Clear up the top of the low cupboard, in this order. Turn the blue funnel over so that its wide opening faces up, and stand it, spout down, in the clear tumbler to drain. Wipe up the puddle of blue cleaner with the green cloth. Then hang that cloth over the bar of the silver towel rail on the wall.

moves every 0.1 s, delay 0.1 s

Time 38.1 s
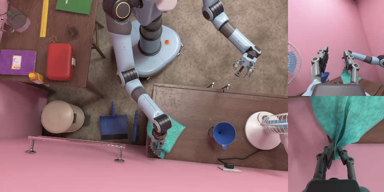C582 R517794226492586449599503489006e481779316 L614750315445439443420520556047e596788411

R486465511500505496500
R480467509499510493500
R472471508499516487500
R467473508499521483500
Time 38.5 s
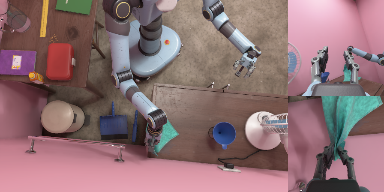C582 R510781231493585449598496480006e474777313 L614750315445439443420520556047e597788411

R464473510499525481500
R465472514500527480500
R467471521502528481500
R468470528503528482500
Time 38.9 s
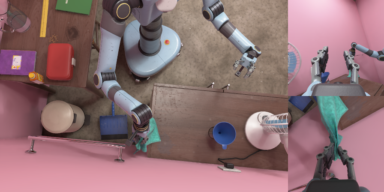C582 R496770236498586449582472449006e453770310 L614750315445439443420520556047e597788411

R471471535504529484500
R473473540506529486500
R475475541507530489500
R475476538507530491500
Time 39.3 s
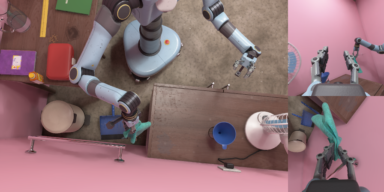C582 R485760250497589454549461422006e430753311 L614750315445439443420520556047e597788411

R474475524504531492500
R472472510500532493500
R471471497497531493500e480439511
R473470492495530493500e484445512
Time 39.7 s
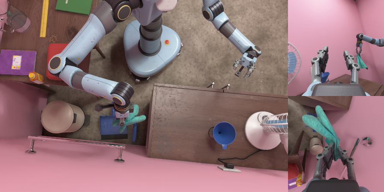C582 R475750258488591459508460409006e416730314 L614750315445439443420520556047e597788411

R474467490493529493500e490457510
R474465490492530492500e496483505
R473463491491530492500e496489505
R471463493490530491500e499497501
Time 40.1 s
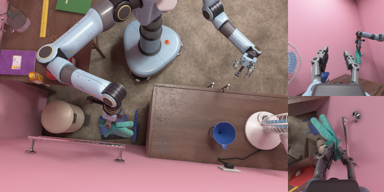C582 R464737254481588457466453418006e411713318 L614750315445439443420520556047e596788411

R472462495489530491500e495482508
R474462496488530491500
R475462497488530492500
R477465499489529492500
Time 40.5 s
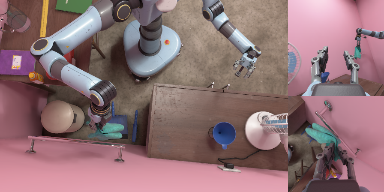C582 R453721252473584454432449448006e409705321 L614750315445439443420520556047e596788411

R479469498489529493500
R480472497489529494500
R482473498488527495500
R485474498488525496500
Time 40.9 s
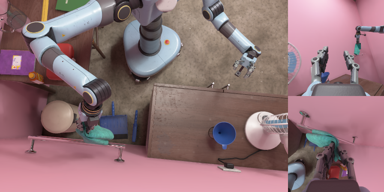C582 R444709252462581455413452487006e410687329 L614750315445439443420520556047e596788411

R490480499491519497500
R494486499494513498500
R497492500496506498500
hold
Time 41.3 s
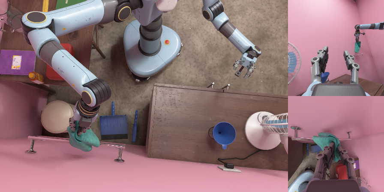C582 R440702251454577456412455514006e413677332 L614750315445439443420520556047e596788411

hold
hold
hold
hold
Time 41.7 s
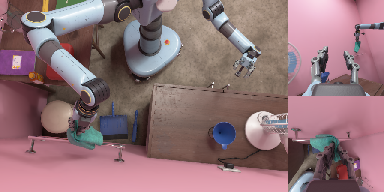C582 R440702251455577455411456515006e413677332 L614750315445439443420520556047e596788411

R500500500
hold
hold
hold
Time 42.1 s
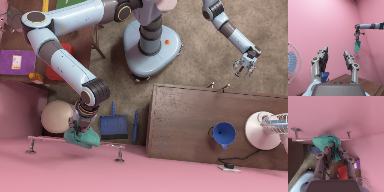C582 R440702251455577455411456515006e413677332 L614750315445439443420520556047e596788411

hold
hold
hold
hold
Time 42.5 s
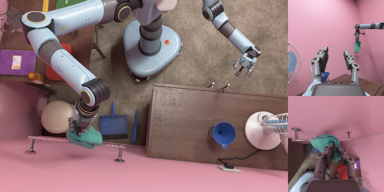C582 R440702251455577455411456515006e413677332 L614750315445439443420520556047e596788411

hold
hold
hold
hold
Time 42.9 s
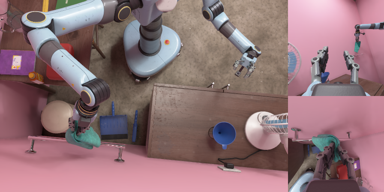C582 R440702251455577455411456515006e413677332 L614750315445439443420520556047e596788411

hold
hold
hold
hold
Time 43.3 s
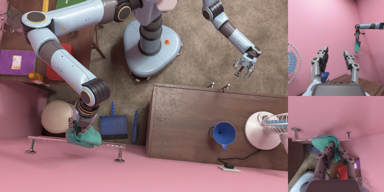C582 R440702251455577455411456515006e413677332 L614750315445439443420520556047e596788411

hold
hold
hold
hold
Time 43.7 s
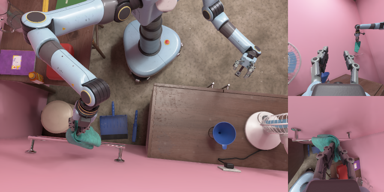C582 R440702251455577455411456515006e413677332 L614750315445439443420520556047e596788411

hold
hold
hold
hold
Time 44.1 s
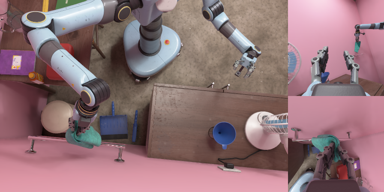C582 R440702251455577455411456515006e413677332 L614750315445439443420520556047e596788411

hold
hold
hold
hold
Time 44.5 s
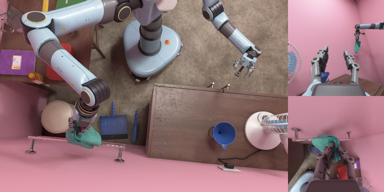C582 R440702251455577455411456515006e413677332 L614750315445439443420520556047e596788411

hold
R499499496
R498498489500501500500
R496497478
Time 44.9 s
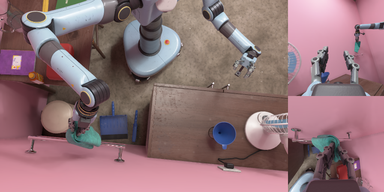C582 R440702250455577455411456515006e413676332 L614750315445439443420520556047e596788411

R496496469
R495496464
R495497465
R496505472500500501500
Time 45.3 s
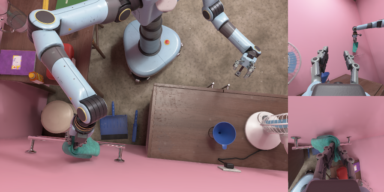C582 R438701237454577457411456515006e422669329 L614750315445439443420520556047e596788411

R497515481
R498526490501500501500
R499534497501501501500
R500537500502501501500
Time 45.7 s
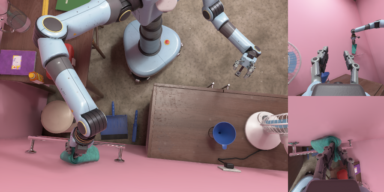C582 R437708230453578458412455515006e427669324 L614750315445439443420520556047e596788411

R500538501502502502500
R500537501502502502500
R500537501502502501500
R500535501502501501500
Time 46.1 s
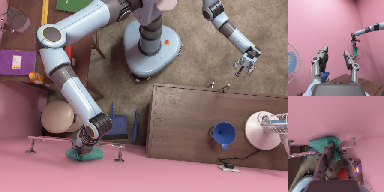C582 R437723230450577461414452516006e424676320 L614750315445439443420520556047e596788411

R500535501502501501500
R500535501502501501500
R499533500502502501500
R499525501502501501500
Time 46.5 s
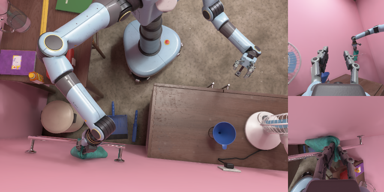C582 R437738230448578464414451516006e423683317 L614750315445439443420520556047e596788411

R500516501502501501500
R501507501
hold
hold
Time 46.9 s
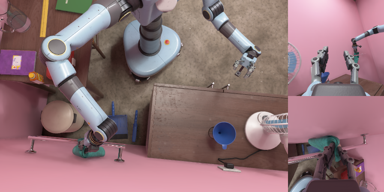C582 R437744230447578467415449516006e425684315 L614750315445439443420520556047e596788411

hold
hold
hold
R500499501
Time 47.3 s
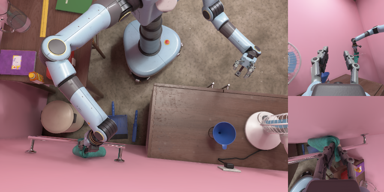C582 R437744230447578467415449516006e425684315 L614750315445439443420520556047e596788411

hold
hold
hold
hold
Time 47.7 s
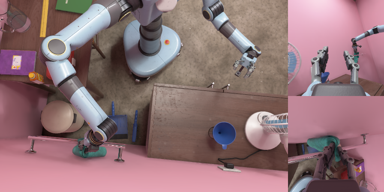C582 R437744230447578467415449516006e425684315 L614750315445439443420520556047e596788411

hold
hold
hold
hold
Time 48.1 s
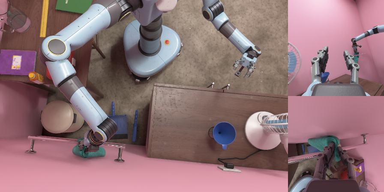C582 R437744230447578467415449516006e425684315 L614750315445439443420520556047e596788411

hold
hold
hold
hold
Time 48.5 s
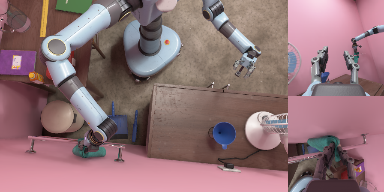C582 R437744230447578467415449516006e425684315 L614750315445439443420520556047e596788411

hold
hold
hold
hold
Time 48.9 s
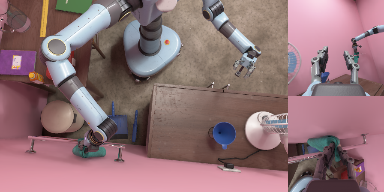C582 R437744230447578467415449516006e425684315 L614750315445439443420520556047e596788411

R500499501
R501499505
R502500510500501501500
R503502518501501501500
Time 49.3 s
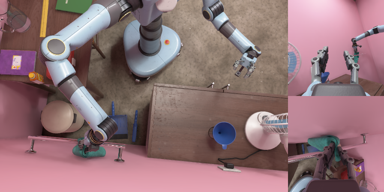C582 R437744231447578467415449516006e424684315 L614750315445439443420520556047e596788411

R504503525502502502500
R505509526
R505515523502502502500
R504521520
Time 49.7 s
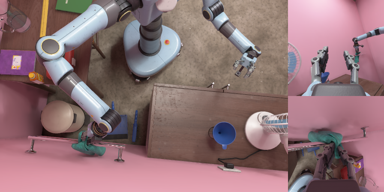C582 R439746240445577469417447516006e419690317 L614750315445439443420520556047e596788411

R503523517500503502500
R502525511496503501500
R501526504492503501500
R501527498488503501500
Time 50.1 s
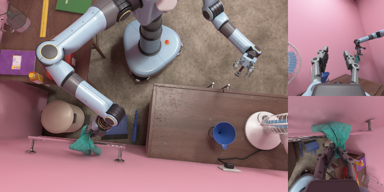C582 R441756246443575468418446521006e415700316 L614750315445439443420520556047e596788411

R500527494486503502500
R500527493485503502500
R501525493486503501500
R501520495489502500500
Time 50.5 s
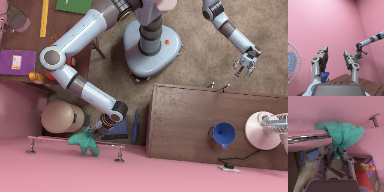C582 R441767243439567457421450534006e415707315 L614750315445439443420520556047e596788411

R501512497493501500500
R501506499
hold
R500499500
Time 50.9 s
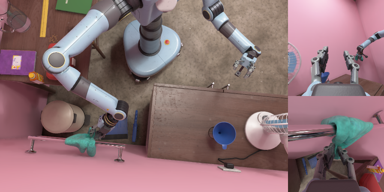C582 R441772242438562452422452540006e419703312 L614750315445439443420520556047e596788411

hold
hold
hold
hold
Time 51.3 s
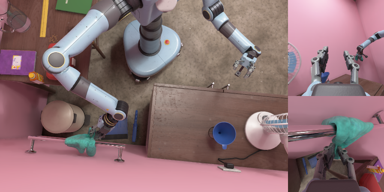C582 R441772242438563452421453540006e419703312 L614750315445439443420520556047e596788411

hold
hold
hold
hold
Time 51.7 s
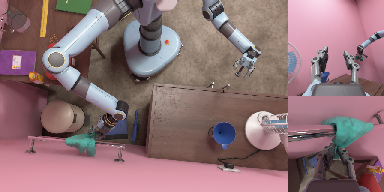C582 R441772242438563452421453540006e418703312 L614750315445439443420520556047e596788411

hold
hold
hold
hold
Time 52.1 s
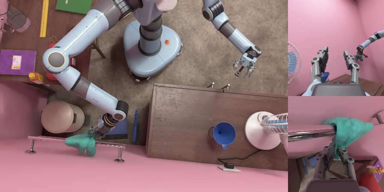C582 R441772242438563452421453540006e418703312 L614750315445439443420520556047e596788411

hold
R500500501499500500540
R500500501499500500540
R500499500500500500540
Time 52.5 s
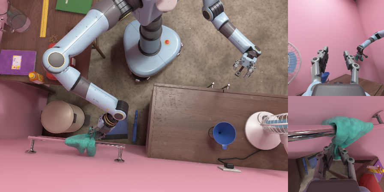C582 R441772242438562452421453540011e418703313 L614750315445439443420520556047e596788411

R500499500500500500534
hold
hold
R500499501
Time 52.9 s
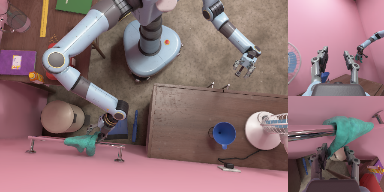C582 R441772242438562452421453540050e418704313 L614750315445439443420520556047e596788411

R502497504
R505495508
R509491514
R511489518
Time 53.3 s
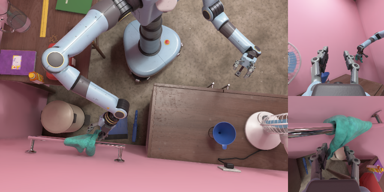C582 R442770244438562452421453540050e417704313 L614750315445439443420520556047e596788411

R512488521501501501500
R511490524502502501500
R509491529504504502500
R506494533506505503500
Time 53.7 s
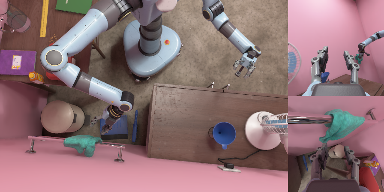C582 R447766253437563454422452540050e417703314 L614750315445439443420520556047e596788411

R502494534506506505500
R501494532506506505500
R500495525505505504500
R500496517
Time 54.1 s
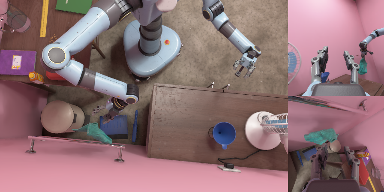C582 R449764265431562463428444542050e422695313 L614750315445439443420520556047e596788411

R499498508502502501500
R499499503
hold
hold
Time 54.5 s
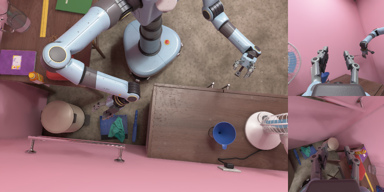C582 R449763268429562466430442542050e423692312 L614750315445439443420520556047e596788411

R500500500
R500501500 L500499501
R499506500501500500500 L504499506500499500500
R496513501502500499500 L508498513500498500500
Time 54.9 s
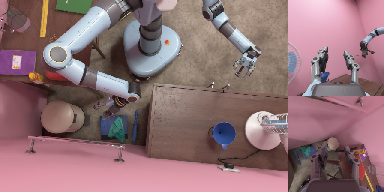C582 R449764268429562466430442542050e424692312 L614750315445439443420520556047e596788411

R493527502504499498500 L517496525500496500500
R489540504505499497500 L523493536500495500500
R486550507507499497500 L530492545500493500500
R485553510507500497500 L532491548500493500500
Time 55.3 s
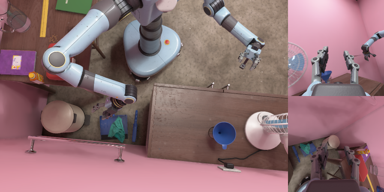C582 R445776269431566469428442538050e420701312 L622748326448440439417520551047e599791419

R484552513507500497500 L532491548500493500500
R483549515507500498500e478559520 L532491546499493501500
R483550519507501498500e478560525 L528492542499494501500
R482550522507501498500e485548523 L524493536499495500500
